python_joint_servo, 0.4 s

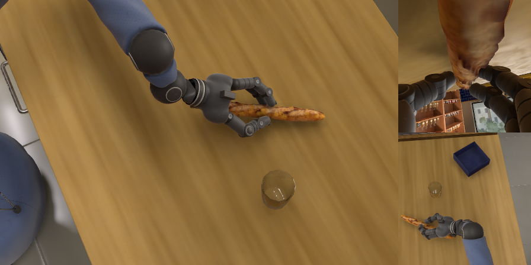R joints 96 -18 89 121 63 -41 139, 730 -689 52, 64 -49 -60, 71 68 20, 22, tips 0 -24 176, 15 24 179, -15 18 177. Torso joints 531. Camera 224 -1089 1454, 24 30 -92, 76 -65 -2
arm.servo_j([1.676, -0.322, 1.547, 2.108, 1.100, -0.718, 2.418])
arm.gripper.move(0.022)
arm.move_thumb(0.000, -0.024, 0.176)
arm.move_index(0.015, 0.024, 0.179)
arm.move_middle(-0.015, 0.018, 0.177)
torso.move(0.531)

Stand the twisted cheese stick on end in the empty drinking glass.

arm.servo_j([1.710, -0.319, 1.522, 2.106, 1.135, -0.676, 2.388])
arm.gripper.move(0.007)
arm.move_thumb(0.000, -0.019, 0.175)
arm.move_index(0.015, 0.017, 0.177)
arm.move_middle(-0.015, 0.017, 0.177)
